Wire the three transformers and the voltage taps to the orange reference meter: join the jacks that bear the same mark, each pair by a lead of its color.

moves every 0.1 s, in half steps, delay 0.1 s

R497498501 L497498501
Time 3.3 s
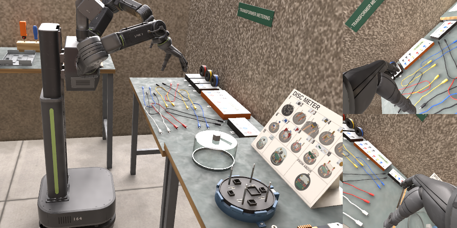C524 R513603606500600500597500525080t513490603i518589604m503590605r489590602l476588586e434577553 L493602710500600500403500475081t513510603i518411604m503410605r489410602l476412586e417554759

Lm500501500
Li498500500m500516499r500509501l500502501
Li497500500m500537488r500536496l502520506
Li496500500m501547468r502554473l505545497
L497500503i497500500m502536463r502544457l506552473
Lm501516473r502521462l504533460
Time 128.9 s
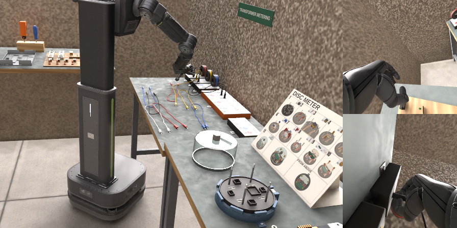C524 R557670813586546521483486598000t511531589i516547591m505538553r491536547l482536543e533599728 L388595845500600500440500420011t515477591i514444592m505463563r491466556l482467550e317522787

R501498498t507525481i506475479
R501496498t506522485i505478484m500500499l500500499
R501494498t506518489i504481488r500501499
R501492498t505514493i503485492m500501499
R502492496t504509496i502489495
R502490496t503507497i502491496
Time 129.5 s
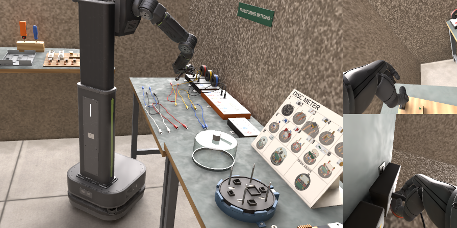C524 R557670813586546521483487598001t512529590i516547592m505538552r491537546l481536542e534599728 L388595845500600500440500420011t515477591i514444592m505463563r491466555l482467550e317522787

Rt502506497i501493496m500500501
Rt501506497i500494496m500499501r500499501l500500501
Rt500505498i499494497
Ri501495498m500499502r500499502l501499502
Rt500504498
Rm500499503r500499502l501499502
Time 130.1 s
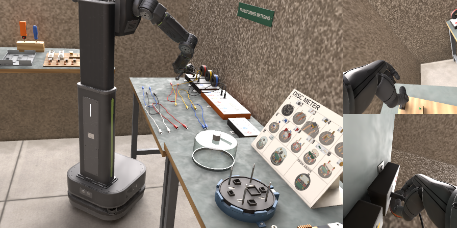C524 R557669813587546521483487598002t514528591i515547593m505537553r491536548l482535543e534598727 L388595845500600500440500420011t515477591i514444592m505463563r491466556l482467550e317522787

Rr500499502e494510493
R499496497m500500502l500499502e488524479
R499498497m500500502r500500502e479534469
Rt499504499e472540465
R499498497i501496498e467542465
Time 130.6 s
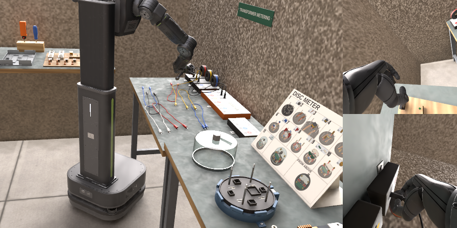C524 R558669813586546521484487598002t514527591i515547593m505537556r492535550l482534546e532601724 L388595845500600500440500420011t515477591i514444592m505463563r491466555l482467550e317522787

Re464542468
Rm500500501e461542469
R494496495t500502499i500498499e468534474
R482492492t501500500i499500500m500500499
R466476489t500499500i499501500m500500499
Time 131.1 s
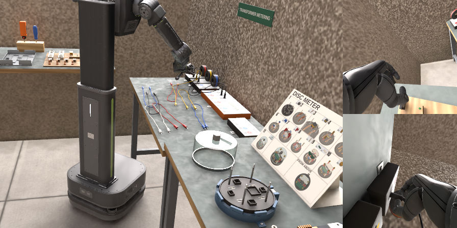C524 R557669813586546521483487598002t514527591i516548593m505537558r492535551l482533546e525610717 L388595845500600500440500420011t515477591i514444592m505463563r491466556l482467550e317522787

R452454485t500498500i500501500
R450440470500494504500t500497500i500503500
R452436452498486514500t499493500i499509499m500500502r500500502l500500501
R463448432495476522500t500496499m500500504r500499503l501499502
R472468421489470528500t500499499i499505499m500500505l501499502
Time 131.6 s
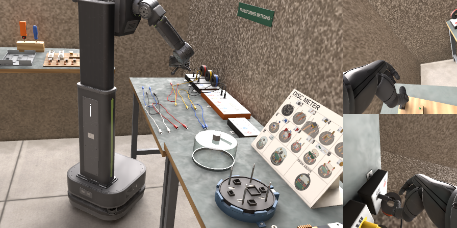C524 R547658807583550524480487597010t514522591i515554593m505537558r492535552l482533547e528608709 L388595845500600500440500420011t515477591i514444592m505463563r491466555l482467550e317522787

R480486418489468530500r500499503l501499502
R485498418486468531500
R488504420486468531500l500500501
R489504418484468530500
R489506418482466529500l500500501
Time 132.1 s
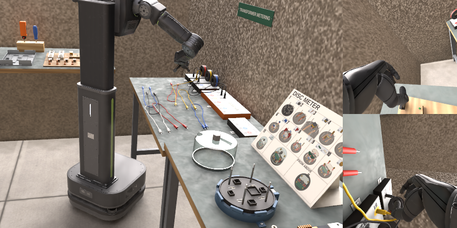C524 R542657791563568536460489591011t514523590i514557592m505537562r492534555l482532549e538592692 L388595845500600500440500420011t515477591i514444592m505463563r491466555l482467550e317522787

R489508418480466530500
R489508418478468529500
R489508418478468529500l500501500
R489508418477468527500
R489508418477468527500
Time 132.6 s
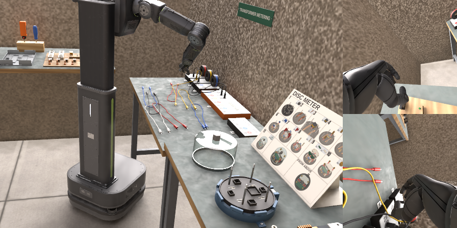C524 R539658774538584538441491580011t514523590i514557592m505537562r492534556l482533550e544576684 L388595845500600500440500420011t515477591i514444592m505463563r491466556l482467550e317522787

R489508418476468524500
R489510418474468523500
R489512418470468522500
R488512415469470521500
R488512415469470521500
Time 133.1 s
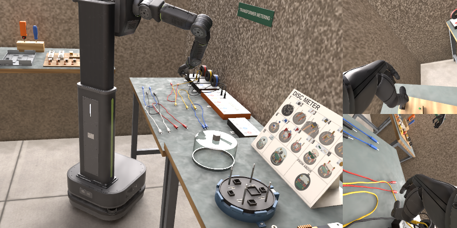C524 R535661758515595528425493565011t514523590i514557592m505537562r492534556l482533550e546565683 L388595845500600500440500420011t515477591i514444592m505463563r491466555l482467550e317522787

R487512417467470520500
R488512420468468518500
R488512420467468516500
R488510420466468513500
R484512420466470513500
